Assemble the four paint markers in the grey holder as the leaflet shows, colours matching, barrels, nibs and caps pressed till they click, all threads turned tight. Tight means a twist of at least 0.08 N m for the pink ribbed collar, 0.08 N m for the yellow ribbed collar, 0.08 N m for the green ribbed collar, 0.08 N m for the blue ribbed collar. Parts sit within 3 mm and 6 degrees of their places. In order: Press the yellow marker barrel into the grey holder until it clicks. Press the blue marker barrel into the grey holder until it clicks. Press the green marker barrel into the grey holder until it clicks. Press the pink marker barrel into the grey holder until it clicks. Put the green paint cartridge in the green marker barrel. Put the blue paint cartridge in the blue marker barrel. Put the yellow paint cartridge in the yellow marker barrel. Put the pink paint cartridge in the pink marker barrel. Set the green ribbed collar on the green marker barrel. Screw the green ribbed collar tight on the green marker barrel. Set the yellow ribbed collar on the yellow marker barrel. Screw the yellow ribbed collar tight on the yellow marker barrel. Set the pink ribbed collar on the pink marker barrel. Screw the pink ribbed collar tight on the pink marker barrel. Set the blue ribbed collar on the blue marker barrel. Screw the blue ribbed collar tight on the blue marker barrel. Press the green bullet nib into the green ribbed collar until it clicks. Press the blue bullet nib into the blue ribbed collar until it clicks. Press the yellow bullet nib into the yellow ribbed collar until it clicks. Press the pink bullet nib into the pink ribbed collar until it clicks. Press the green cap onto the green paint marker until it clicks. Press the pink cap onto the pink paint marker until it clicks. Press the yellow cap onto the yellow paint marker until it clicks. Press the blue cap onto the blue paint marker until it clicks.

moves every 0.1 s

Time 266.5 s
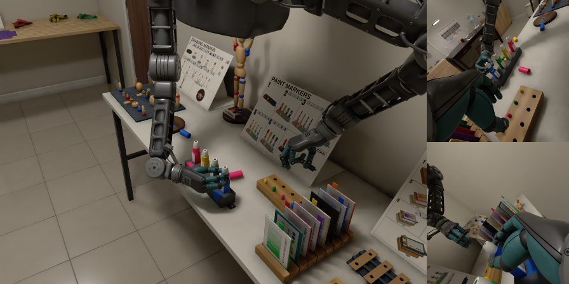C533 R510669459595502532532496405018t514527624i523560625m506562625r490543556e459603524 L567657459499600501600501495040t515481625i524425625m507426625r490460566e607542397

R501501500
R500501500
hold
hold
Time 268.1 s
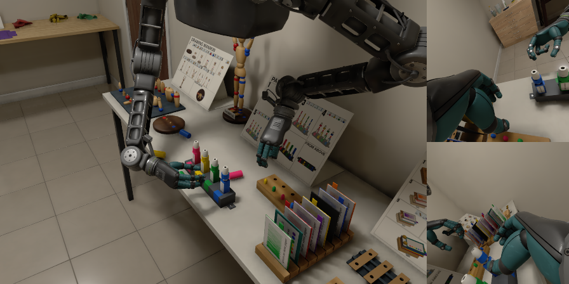C533 R488666457594524526527497404040t515519625i523574625m506575625r490540565e442602534 L541652459499600501544500590045t515483625i524423625m507423625r490460566e612559424

R460482511494506523500 L470495501499466500500
R459479514494507525500 L468496501500464500500e486529554
R459478517494507526500e476477556 L467497501500463500500e478530556
R461477518494507527500 L467498500499463500500
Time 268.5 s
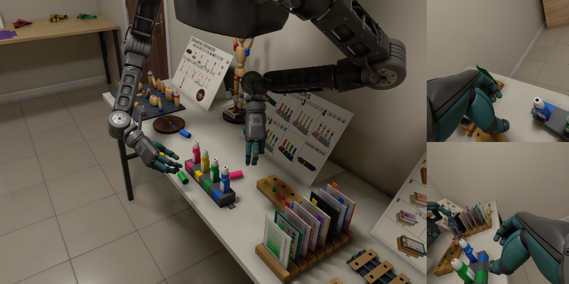C533 R469658463579560513518498402040t515519625i523574625m506575625r490540566e430595559 L527650459499600500490500600045t515483625i524423625m507423625r490460566e606572447

R464477519495507528500 L469500501500463500500e466523564
R465477519496507528500 L469502501500463500500e459520561
R466478519497508528500 L473504501500466499500e457517549
R468479519498507528500 L476507501500470500500e458514537
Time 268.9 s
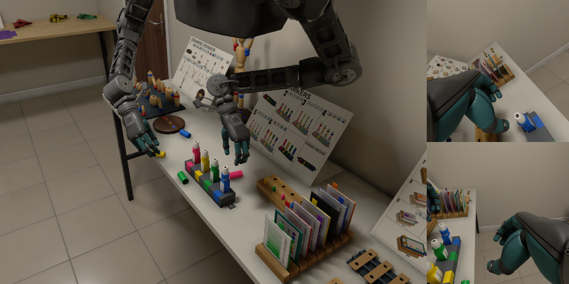C533 R452650472547588502507498400040t515519625i523574625m506575625r490540566e421580578 L515652460499600500441499580045t515483625i524423625m507423625r490460566e590581473

R473481518499506527500 L483510501500475500500e465510527
R477484515499506525500e514485526 L489512500500480500500
R481488512500506522500e519492520 L495512500499487500500
R486491510501505518500e519496515 L498511500499493500500
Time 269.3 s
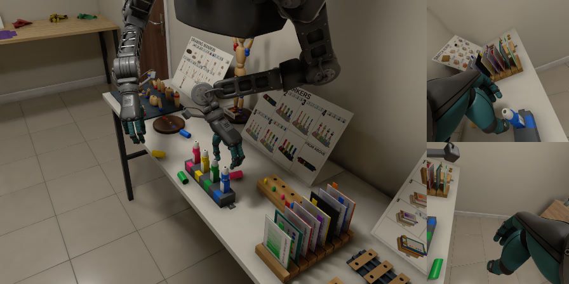C533 R442643478514599498498499400040t515519625i523574625m506575625r490540566e425573589 L511657460499600499422500562045t515483625i524423625m507423625r490460566e578584482

R491494506501504514500e517500509 L499507499
R495497504501503511500e515503505 L500503500
Re510503503
R500500501501500502500 L500500500
